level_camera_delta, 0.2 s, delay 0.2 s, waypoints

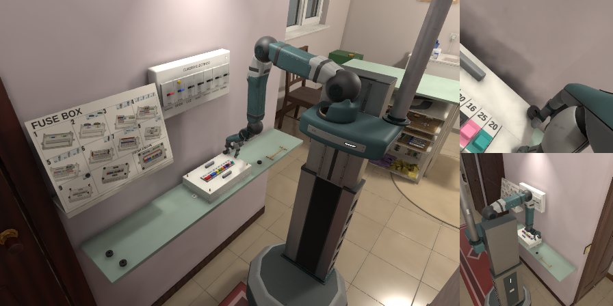R 32 856 1270, -4 100 3, -74 -5 67, 19, tips 15 21 124, 15 67 125, 6 44 74. Base. Camera 936, 1 56 83, 100 -3 0

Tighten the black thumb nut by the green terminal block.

R494501492501501500501t499499500i500500500m500500500 B500500500
